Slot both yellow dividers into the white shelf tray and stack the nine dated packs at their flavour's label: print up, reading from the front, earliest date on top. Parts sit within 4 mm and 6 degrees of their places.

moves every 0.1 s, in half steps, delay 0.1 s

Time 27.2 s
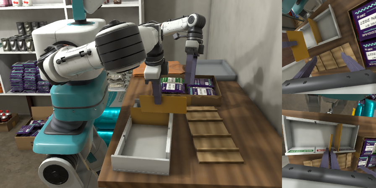C524 R508602452507599516520483597005e489526369 L548601499490596472534529589104e510554575

R441504458474492511500 L482508547538500487500
R469502477486496506500 L487506536530500489500
L491504526520500493500
hold
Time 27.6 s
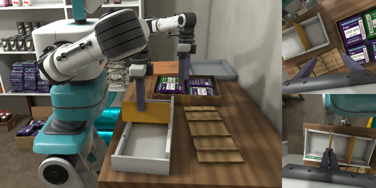C524 R497603444501600500515500599005e490523371 L545602508500600497535502594104e510549575

hold
L500500500
hold
R500502500
R500512500
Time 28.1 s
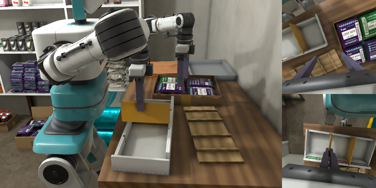C524 R497603444500600500515500599005e490523371 L545602509500600500535500594104e510549575

R502524498500500502500
R502528498
R500528500
R498532500
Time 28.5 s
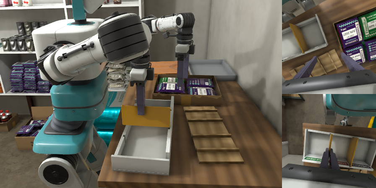C524 R497608444499600500515500599005e492526371 L545602509500600500535500594104e510549575

R500538500
R500544500
R500548500
R500548500e512516504
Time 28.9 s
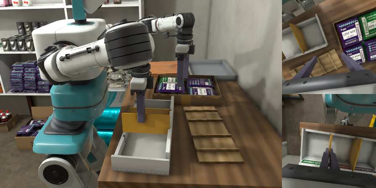C524 R497617444499600500515500599005e495531372 L545602509500600500535500594104e510549575

R500546500
R500538500
R502528500 L500500500
R502516500
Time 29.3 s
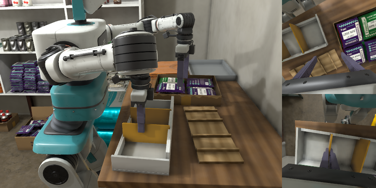C524 R497626444499600500515500599005e497534373 L545602509500600499535500594104e510549575

hold
L500502500502500500500
hold
hold
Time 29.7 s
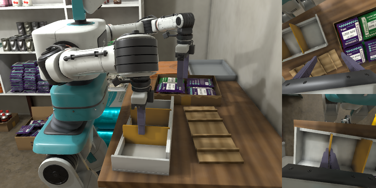C524 R497627444499600500515500599005e497534373 L545602509500600500535500594104e510549574

R500500500
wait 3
R500500500500500500525
hold
hold
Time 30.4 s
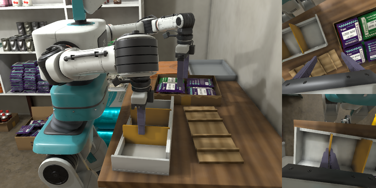C524 R497627444499600500515500599005e497534373 L545602509500600500535500594104e510549574

hold
hold
hold
hold
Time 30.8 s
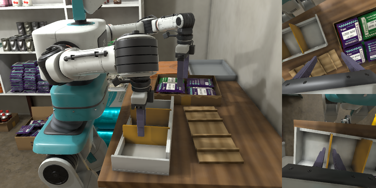C524 R497627444499600500515500599030e497534373 L545602509500600500535500594104e510549574

hold
hold
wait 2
L511502522
L524504549500496500505
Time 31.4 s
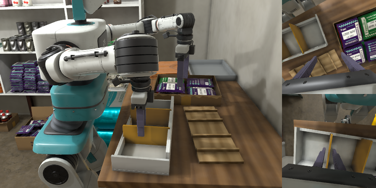C524 R497627444499600500515500599030e497534373 L545602509500600500535500594104e510550575

L539508579500492500500
L549510602500492500510
L556510616500490500500
L558510620500490500504
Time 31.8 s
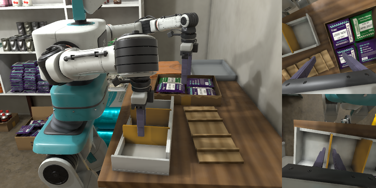C524 R497627444499600500515500599030e497534373 L554604528500600500530500595114e504551585

L558510620500490500500e479496529
L558510620502490498504e481494523
L560514620502490498500e490498512
L558520618502490498503
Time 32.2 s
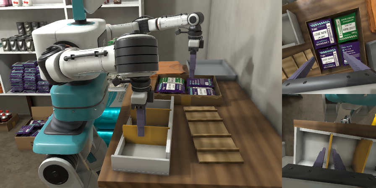C524 R497627444499600500515500599030e497534373 L566606555500600500523500597122e501551589

L554534610502490498500
L549546598502490498500
L534550565
L519546531502498498500
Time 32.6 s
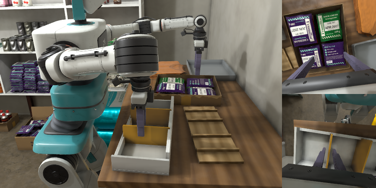C524 R497627444500600500515500599030e497534373 L577614577499600500516501599125e503554586

L508528510
hold
hold
hold
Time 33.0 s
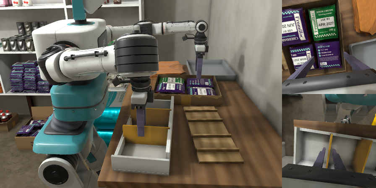C524 R497627444499600500515500599030e497534373 L579619580500600500516500599125e504555586

hold
L500518496500502500500
L500536494500504502500
L500550496500504502500
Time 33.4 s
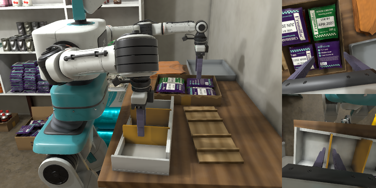C524 R497627444499600500515500599030e497534373 L578622579500600500517500599125e504557585

L502554498500504500500
L500548500
L500536498
L500518498
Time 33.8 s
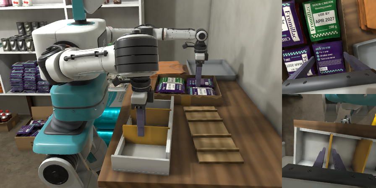C524 R497627444499600500515500599030e497534373 L579632579499600500519500598125e504562584

hold
hold
L500500500500500500472
hold
hold
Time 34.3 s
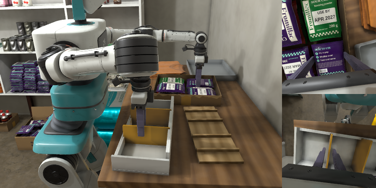C524 R497627444499600500515500599030e497534373 L579634579500600500519500598122e504562584

hold
hold
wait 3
L500500500
hold
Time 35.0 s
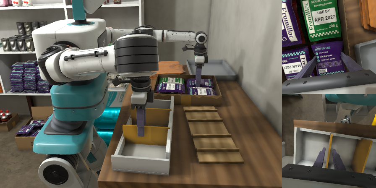C524 R497627444499600500515500599030e497534373 L579634579500600500519500598100e504562584

hold
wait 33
R500480500 L500474500e500482504
R500456500502502500503 L500446500e500470506
R504430502506502500500 L498414496498500500500e496460508
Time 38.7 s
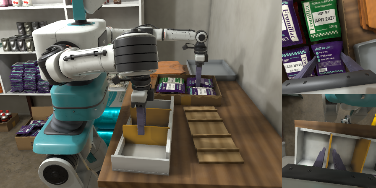C524 R498622444499600500516500599030e495532372 L579628579500600500519500598100e504559585

R514416506510504500513 L494396486494496500500
R529430517524510501500 L486404452478486501500
R545454525538516501512 L475426417464478503500
R555472528546518503500 L467450395456474507500
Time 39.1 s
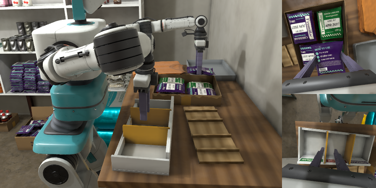C524 R504607448500598518523483596055e486531363 L576609569500599485510514598100e502553588

R559482530548520506511 L466468387450472508500
R561488530550520506500 L466478385448470512500e473528529
R559488530550518508512 L464480385449472516500e475526525
R559486528550518510500 L464478385449474518500
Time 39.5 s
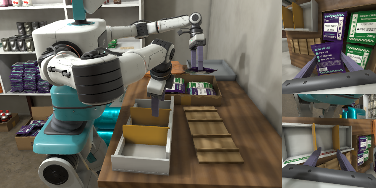C524 R516604454500585552537451579078e478542354 L568603544499587451487548586100e497558594

R559484528550516510512 L464478387447476520500
R559484528550516512500 L466476389447476522500
R559482526550514514511 L466474387447478522500
R559482524550512514500e510542506 L466474389449480524500e478544509
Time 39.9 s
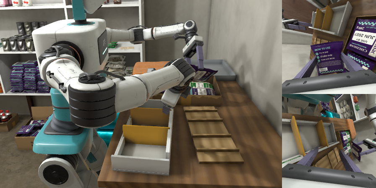C524 R529600460500560580551431552101e477552353 L560598520499563422464572559100e491567598

R557482524550512514512 L465474391449484528500e480544503
R559480524550510516500 L465474391447486528500e486550496
R557480522549508518510 L465474393447488530500
R555478520547506518500 L467472399451492530500
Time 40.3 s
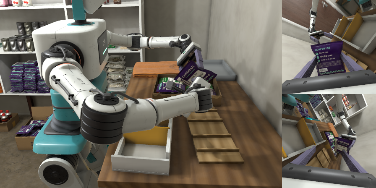C524 R542596465501527596563425520123e482564357 L553592496498529404443578525100e488578597

R552480516544504515505 L469474407455494527500
R540484513534502511500 L476480427463496521500e491568464
R526490509524502509500 L484488451475498515500e489560466
R514494504512502504500 L491492476488500508500
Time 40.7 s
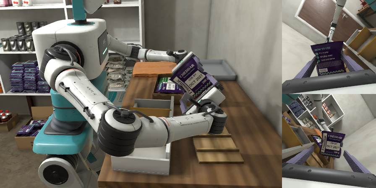C524 R551593468501502600570429500128e487574364 L548588480499502400430571503100e486591590

R504498502
L500498500498500500500
hold
hold
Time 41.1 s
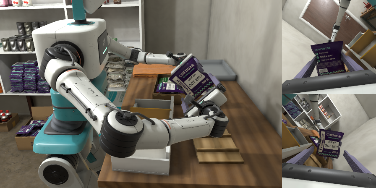C524 R552593468502500600571429499128e487575364 L547588479499500400429570501100e486593589

R497500520
R499500540498502502500
R498500556
R500500560
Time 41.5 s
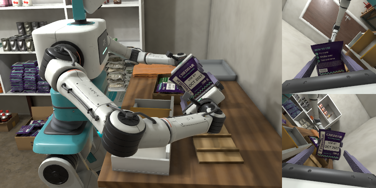C524 R552593476503501600571430499128e489576367 L547588479498500400429570501100e486593589

R500500554
R503500540e517500517
R501500522
hold
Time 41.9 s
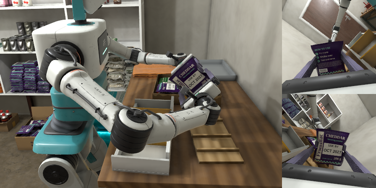C524 R552593485503501600571430499128e493577371 L547588479498500400429570501100e486593589

hold
R500500500500500502470
hold
R500500500
hold
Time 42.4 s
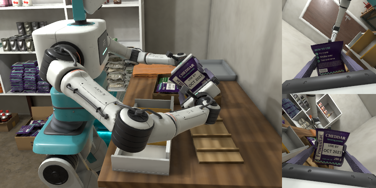C524 R552593485503501600572430499127e493577371 L547588479498500400429570501100e486593589

hold
hold
hold
hold
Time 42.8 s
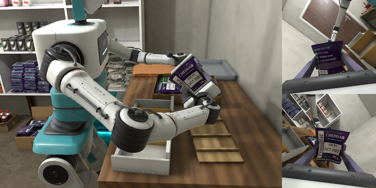C524 R552593485503501600572430499100e493577371 L547588479498500400429570501099e486593589

R498500500500500500495 L500500500500500498529
hold
hold
hold
hold
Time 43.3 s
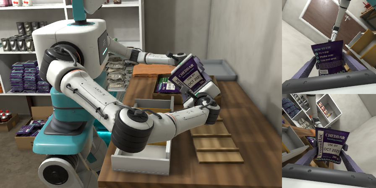C524 R552593485503501600572430499097e493577370 L547587479498500400429571501128e486593589

hold
hold
hold
hold
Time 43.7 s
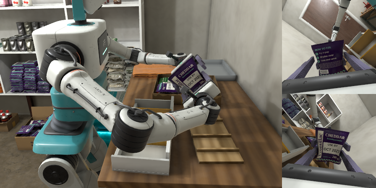C524 R552593485503501600572430499097e493577370 L547587479498500400429571501128e486593589

hold
hold
hold
hold
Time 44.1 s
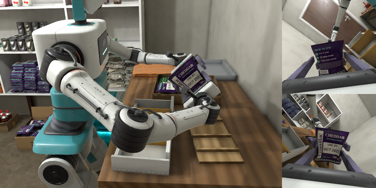C524 R552593485503501600572430499097e493577370 L547588479498500400429571501128e486593589

hold
hold
hold
hold
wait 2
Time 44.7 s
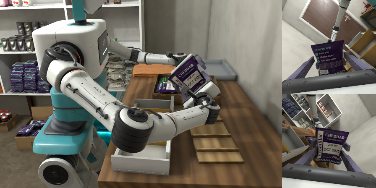C524 R552593485503501600572430499097e493577370 L547588479498500400429571501128e486593589

hold
hold
hold
hold
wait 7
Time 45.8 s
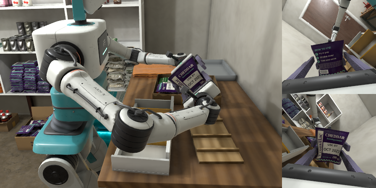C524 R552593485503501600572430499097e493577370 L547588479498500400429571501128e486593589

hold
hold
hold
hold
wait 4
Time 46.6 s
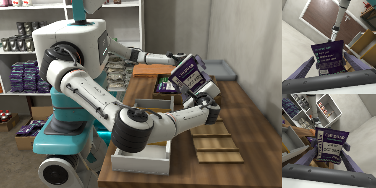C524 R552593485503501600572430499097e493577370 L547588479498500400429571501128e486593589

hold
hold
hold
hold
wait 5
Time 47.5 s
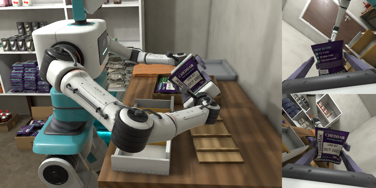C524 R552593485503501600572430499097e493577370 L547588479498500400429571501128e486593589

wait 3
Re494514502
Re488532506
Re486540508
Re486542510
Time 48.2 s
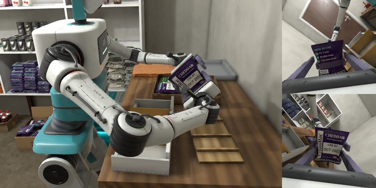C524 R552593485503501600572430499097e491582371 L547588479498500400429571501128e486593589

Re486544514
R500498502e485546518 L500500500
Re485546520
Re485544522
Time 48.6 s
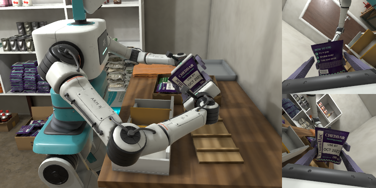C524 R552593485503501600572430499097e488592375 L547588479498500400429571501128e486593589

Re483544523
R498498488e483534515 L499500516
R499500470498500502500e484514497 L501500540e482508511
R505502468492502514500 L490504564510500500500e471492531
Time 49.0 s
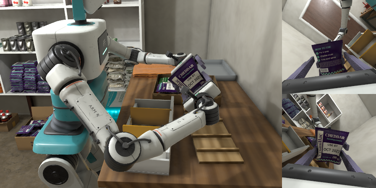C524 R552593482503502600572431499097e484598377 L547588483498500400429571501128e484593590

R511508480485502530500 L475510577522500501500
R514512492477504543500 L459514585536500499500
R518516499468508553500 L447518586546500499500
R518514501466514557500 L441520588550500500500
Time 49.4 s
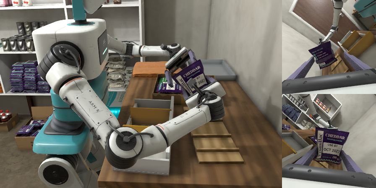C524 R555596479503520598590456506097e489589374 L539591501499525403429568518128e475582604

R518516503466518559500 L441520590552502500500
R512518504464520557500 L441520590552502500500
R506516504464524555500 L441520592552502500500
R496514508466530553500 L439520594552502500500
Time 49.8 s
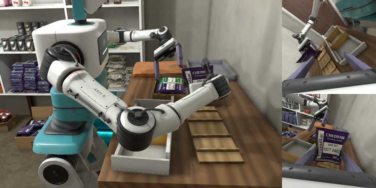C524 R557600480503547588600498498097e497575374 L526595521499560420429556543128e463566614

R488516510466534553500 L439518594552502498500
R480516511464536549500 L441516594554502500500
R474514511464538547500 L441516596554502500500
R464514515465542545500 L441516596552502500500
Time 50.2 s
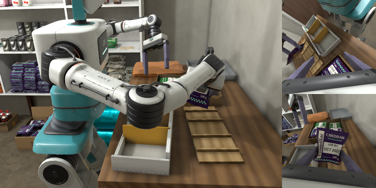C524 R553603482502570572590530468097e502562377 L513599541500587450430536562128e453556618

R455512517465546541500 L441512598552500500500
R445512518465548537500 L443510596550500500500
R439512520465550533500e523432545 L445510590548502500500
R429512524465552531500 L456508575540502501500
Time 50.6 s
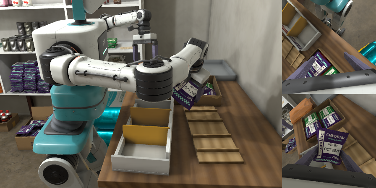C524 R542606486502587549562537431097e507548385 L500602562501599485430511571128e442549619

R421510527465556527500 L468504553530500501500
R415510529463556523500 L481502529518500501500
R409508529463558521500 L494502512
R409508529466558515500
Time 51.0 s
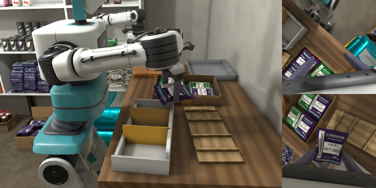C524 R524609492501597523521522405097e512535403 L496602570500600500430500572128e440548619

R413508527468556511500
R427504522474546507500
R447502516480532503500
R472502509488518502500
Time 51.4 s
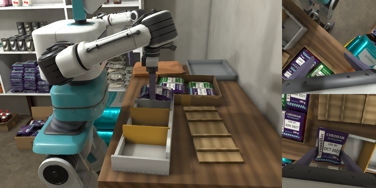C524 R508610497501600502487502401097e511527422 L496602570500600500430500572128e440548619

R490500504
hold
R500498500
hold
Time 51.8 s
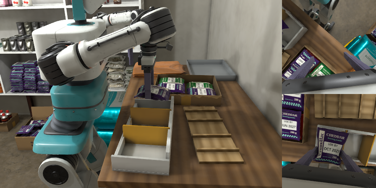C524 R507610497500600500484500401097e511527424 L496602570500600500430500572128e440548619

R500500500500500500494
R498514502498498500500
R494536502494496502500
R494558504492498502500
